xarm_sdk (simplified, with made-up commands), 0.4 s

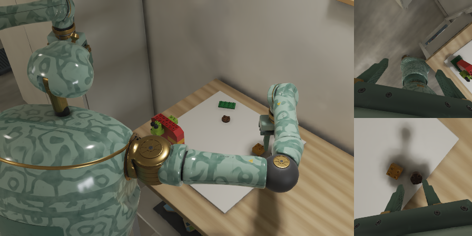R 446 -542 827, 0 0 -100, 24 -97 0, 43. L 467 134 1037, 0 0 -100, 0 -100 0, 110. Base. Camera -535 -511 1822, 71 21 -67, 25 -97 -4
right.set_servo_cartesian([445.8, -541.7, 827.0, -179.7, 0.0, 14.1])
right.set_gripper_position(328)
left.set_servo_cartesian([467.3, 134.0, 1036.5, 180.0, 0.0, 0.1])
left.set_gripper_position(850)
base.move(0.0, 0.0, 0.0)

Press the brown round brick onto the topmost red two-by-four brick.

right.set_servo_cartesian([447.5, -550.9, 814.0, -180.3, 0.1, 13.8])
left.set_servo_cartesian([467.4, 134.2, 1036.4, 180.0, 0.0, 0.1])
base.move(0.0, -0.1, 0.0)
